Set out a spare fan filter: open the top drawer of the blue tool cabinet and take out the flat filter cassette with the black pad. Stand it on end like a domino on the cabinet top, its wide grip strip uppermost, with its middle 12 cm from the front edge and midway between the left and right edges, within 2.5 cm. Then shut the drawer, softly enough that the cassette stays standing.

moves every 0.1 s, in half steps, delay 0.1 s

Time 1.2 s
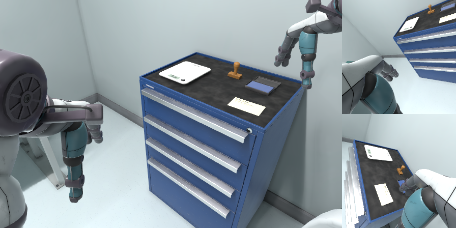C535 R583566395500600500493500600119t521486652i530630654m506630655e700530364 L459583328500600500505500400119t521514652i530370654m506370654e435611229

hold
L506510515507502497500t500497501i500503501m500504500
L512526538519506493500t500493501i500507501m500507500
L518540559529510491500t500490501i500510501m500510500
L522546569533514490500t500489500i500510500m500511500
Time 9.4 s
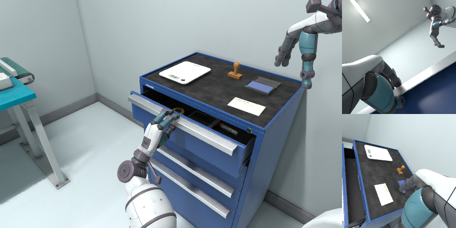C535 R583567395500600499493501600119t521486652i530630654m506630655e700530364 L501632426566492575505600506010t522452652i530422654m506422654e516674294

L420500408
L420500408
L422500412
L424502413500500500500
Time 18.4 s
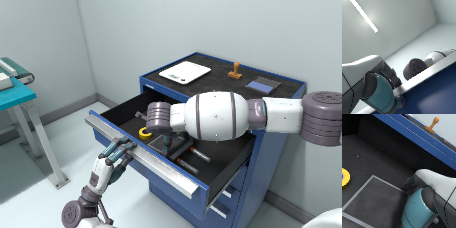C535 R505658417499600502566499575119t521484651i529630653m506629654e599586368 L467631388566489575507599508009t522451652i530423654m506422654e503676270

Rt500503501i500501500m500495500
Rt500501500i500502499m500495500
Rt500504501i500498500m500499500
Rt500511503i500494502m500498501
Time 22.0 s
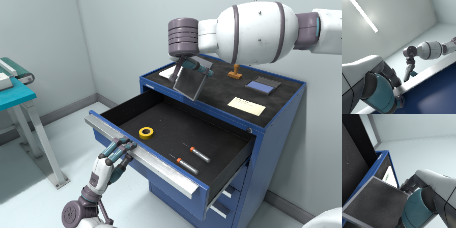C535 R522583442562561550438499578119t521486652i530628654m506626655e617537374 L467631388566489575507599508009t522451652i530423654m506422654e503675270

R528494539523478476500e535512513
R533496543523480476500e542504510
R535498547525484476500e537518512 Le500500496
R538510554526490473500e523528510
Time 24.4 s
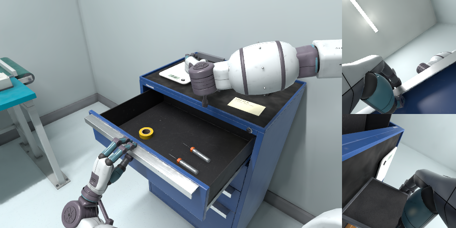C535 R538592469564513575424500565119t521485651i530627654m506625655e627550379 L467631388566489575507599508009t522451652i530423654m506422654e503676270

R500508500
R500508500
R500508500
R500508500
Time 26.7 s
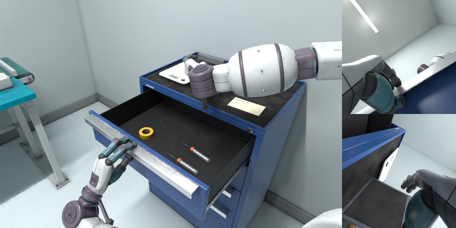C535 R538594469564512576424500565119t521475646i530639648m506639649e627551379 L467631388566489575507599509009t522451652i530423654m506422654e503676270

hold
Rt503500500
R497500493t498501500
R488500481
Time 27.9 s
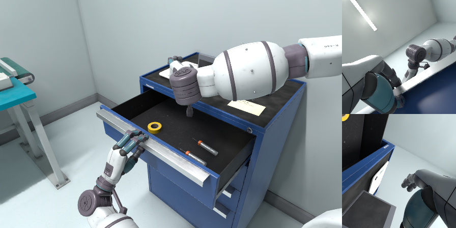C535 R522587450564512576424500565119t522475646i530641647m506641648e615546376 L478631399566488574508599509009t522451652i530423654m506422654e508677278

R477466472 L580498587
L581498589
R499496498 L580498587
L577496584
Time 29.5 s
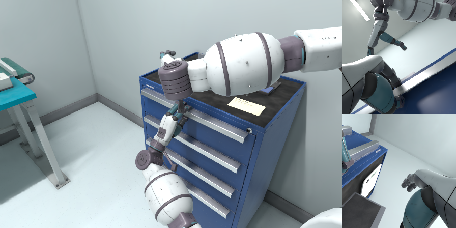C535 R516580443564512576424500565119t522475646i530641647m506641648e611542373 L516631443566488575508599509008t521452652i530423654m506423654e528670309

L505496502
hold
hold
L502500499500500500500
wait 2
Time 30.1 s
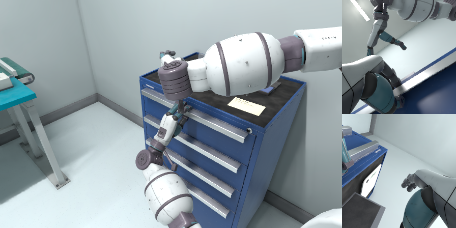C535 R516580443564512576424500565119t522475646i530641647m506641648e611542373 L517631443566488575508599509008t521451652i530423654m506423654e528670309

hold
L500500500500500500500
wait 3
L500500500500500500500
hold
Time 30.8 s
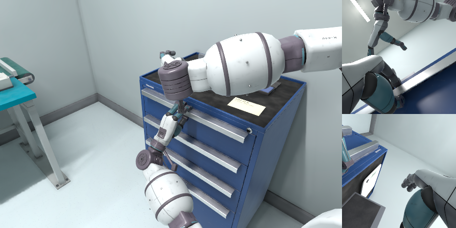C535 R516580443564512576424500565119t522475646i530641647m506641648e611542373 L517631443566488574508599509008t522451652i530423654m506423654e528670309

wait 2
Lt502484495i499511497m500506498
Lt501493498i500505499m500503499
Lt500501500i501500500m500500499
Li500499500m500499500
Lt500501500
Lt500501500i500499500m500499500
Lt500503500i500498500m500498500
Lt500510501i500493500m500494500
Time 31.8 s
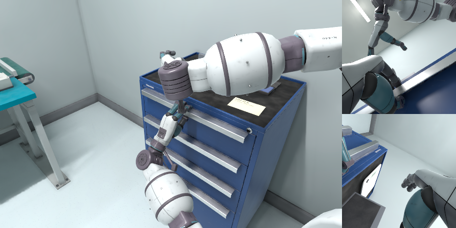C535 R516580443564512576424500565119t522475646i530641647m506641648e611542373 L516631443566487574508599510012t522453651i530421654m506420654e528670310

Lt500520501i500490500m500491500
Lt500523501
Lt500522501i500496500
Lt500517501i499500500m500500501
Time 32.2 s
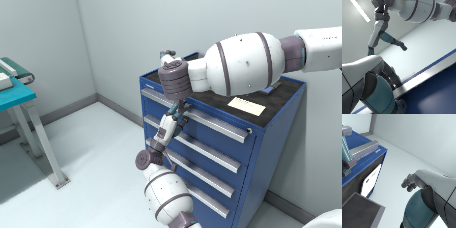C535 R516580443564512576424500565119t522475646i530641647m506641648e611542373 L516631443566487574508599509034t522466652i530412654m506413654e528670309

L503502503t500513501i500501500m500501500
L495500493498498501500m500501500
L486498480497498503500t499507502i500501500
L469498463t499497501
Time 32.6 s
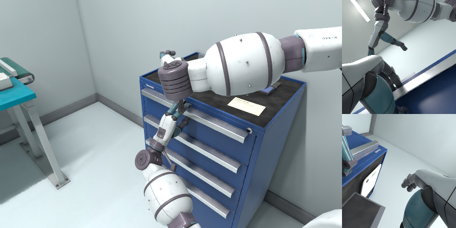C535 R516580443564512576424500565119t522475646i530641647m506641648e611542373 L515631442565489575507599508050t522482653i530412654m506412654e527671307

L457498450t500490500
L448500441t500490500
L444498438t500493500
L446500441
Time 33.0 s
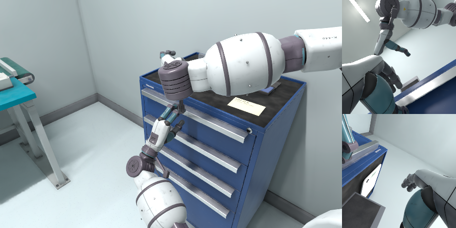C535 R516580443564512576424500565119t522475646i530641647m506641648e611542373 L508631433565490575506600508043t521475653i530412654m506412654e524673301

L457500448
L473500468
hold
L500500500
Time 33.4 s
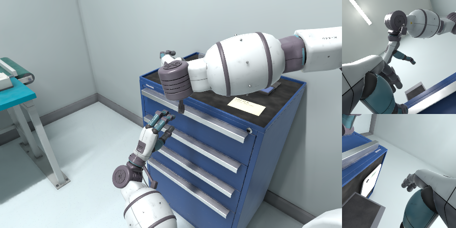C535 R516580443564512576424500565119t522475646i530641647m506641648e611542373 L499631422565490575506599508039t521472654i530412654m506412654e521675294

hold
hold
L500500500
hold
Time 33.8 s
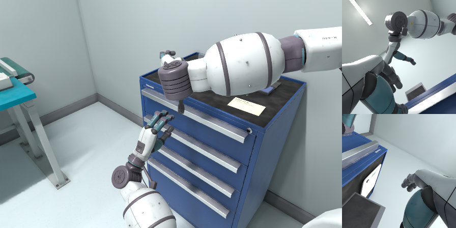C535 R516580443564512576424500565119t522475646i530641647m506641648e611542373 L498631422565490575506599508039t521472654i530412654m506412654e520675294

hold
hold
hold
hold
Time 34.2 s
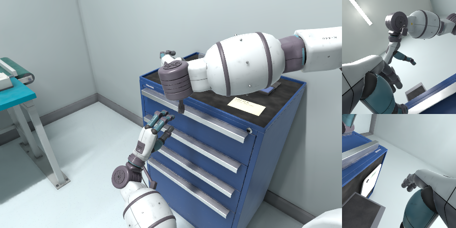C535 R516580443564512576424500565119t522475646i530641647m506641648e611542373 L498631422565490575507599508039t521472654i530412654m506412654e520675294

done
